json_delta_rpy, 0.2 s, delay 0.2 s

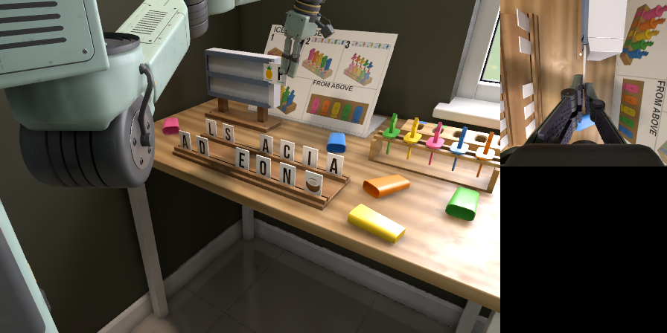R 827 275 194, -7 25 -97, 97 25 0, 2. Camera 123 -398 426, 56 68 -48, 76 -65 -2

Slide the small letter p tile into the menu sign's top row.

{"arm": {"position": {"x": -1.2, "y": 4.9, "z": 0.0}, "grip": 0.00}}
